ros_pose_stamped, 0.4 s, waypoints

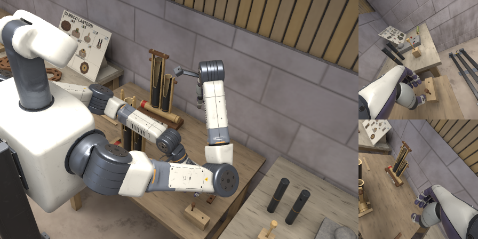R 564 -167 445, 0 0 -100, 87 50 0, 23, tips 15 28 125, 21 66 126, 4 66 125, -12 66 122, -28 68 109. L 408 -280 164, -8 -11 -99, -29 95 -8, 29, tips 15 -25 125, 21 -69 126, 4 -68 125, -12 -70 122, -28 -72 109. Base. Camera -249 -607 1133, 64 41 -65, 61 -79 10
right_pose: {position: {x: 0.5635, y: -0.1672, z: 0.4452}, orientation: {x: 0.500, y: 0.866, z: 0.001, w: 0.002}}
right_gripper: {position: 0.0232}
right_thumb: {thumb_x: 0.0148, thumb_y: 0.0277, thumb_z: 0.1246}
right_index: {index_x: 0.0211, index_y: 0.0662, index_z: 0.1256}
right_middle: {middle_x: 0.0038, middle_y: 0.0656, middle_z: 0.1251}
right_ring: {ring_x: -0.0125, ring_y: 0.0665, ring_z: 0.1220}
right_little: {little_x: -0.0275, little_y: 0.0684, little_z: 0.1091}
left_pose: {position: {x: 0.4077, y: -0.2803, z: 0.1645}, orientation: {x: 0.143, y: -0.987, z: 0.048, w: 0.048}}
left_gripper: {position: 0.0285}
left_thumb: {thumb_x: 0.0153, thumb_y: -0.0252, thumb_z: 0.1246}
left_index: {index_x: 0.0206, index_y: -0.0689, index_z: 0.1257}
left_middle: {middle_x: 0.0043, middle_y: -0.0685, middle_z: 0.1251}
left_ring: {ring_x: -0.0123, ring_y: -0.0696, ring_z: 0.1219}
left_little: {little_x: -0.0280, little_y: -0.0716, little_z: 0.1094}
base: {forward: 0.0000, left: 0.0000, turn_left: 0.000}

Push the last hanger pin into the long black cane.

right_pose: {position: {x: 0.5632, y: -0.1673, z: 0.4454}, orientation: {x: 0.500, y: 0.866, z: 0.002, w: 0.002}}
right_gripper: {position: 0.0227}
right_thumb: {thumb_x: 0.0154, thumb_y: 0.0280, thumb_z: 0.1239}
right_index: {index_x: 0.0210, index_y: 0.0659, index_z: 0.1248}
right_middle: {middle_x: 0.0046, middle_y: 0.0655, middle_z: 0.1250}
right_ring: {ring_x: -0.0125, ring_y: 0.0664, ring_z: 0.1220}
left_pose: {position: {x: 0.4102, y: -0.3015, z: 0.1629}, orientation: {x: 0.104, y: -0.995, z: 0.002, w: -0.001}}
left_gripper: {position: 0.0283}
left_thumb: {thumb_x: 0.0154, thumb_y: -0.0250, thumb_z: 0.1246}
left_index: {index_x: 0.0210, index_y: -0.0684, index_z: 0.1256}
left_middle: {middle_x: 0.0043, middle_y: -0.0682, middle_z: 0.1255}
left_little: {little_x: -0.0280, little_y: -0.0717, little_z: 0.1094}
base: {forward: 0.0000, left: -0.0001, turn_left: 0.000}
